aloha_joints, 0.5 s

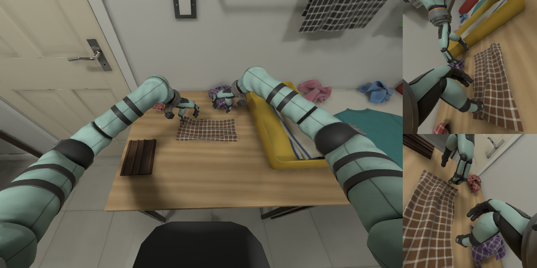R joints 68 35 -47 68 96 -72 0, 623 -91 90, -1 0 -100, 57 82 -1, 47, tips 12 10 104, 18 69 105, 3 69 105. L joints 60 32 -40 85 86 -80 13, 568 52 89, 0 0 -100, -53 85 1, 47, tips 12 -10 104, 18 -69 105, 3 -69 105. Torso joints 235. Base. Head 0 46. Camera 144 0 550, 59 0 -81, 0 -100 0
[1.040, 0.560, -0.697, 1.475, 1.503, -1.402, 0.225, 0.59, 0.012, -0.010, 0.104, 0.018, -0.069, 0.105, 0.003, -0.069, 0.105, 1.181, 0.616, -0.818, 1.195, 1.671, -1.250, 0.007, 0.58, 0.012, 0.010, 0.104, 0.018, 0.069, 0.105, 0.003, 0.069, 0.105, 0.235, 0.000, 0.000, 0.000, -0.001, 0.799]

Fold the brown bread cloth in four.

[1.086, 0.454, -0.713, 1.323, 1.679, -1.447, -0.137, 0.60, 0.012, -0.009, 0.104, 0.018, -0.069, 0.105, 0.003, -0.069, 0.105, 1.233, 0.464, -0.781, 0.954, 1.832, -1.347, -0.384, 0.60, 0.012, 0.009, 0.104, 0.018, 0.069, 0.105, 0.004, 0.069, 0.105, 0.235, 0.000, 0.000, 0.000, -0.001, 0.799]
